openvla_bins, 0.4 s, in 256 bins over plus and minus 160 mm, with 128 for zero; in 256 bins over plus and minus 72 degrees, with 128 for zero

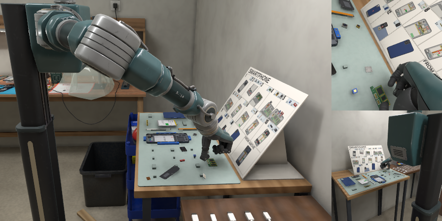R 151 154 873, -5 93 37, 74 -22 64, 19, tips 17 23 106, 17 71 107, 6 43 75, -10 41 66, -22 39 60. Base. Camera 1306, 2 -94 -33

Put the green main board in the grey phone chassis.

127 133 130 127 161 140 51 128 128 128 128 128 128 128 128 128 128 128 128 128 128 128 128 128 128
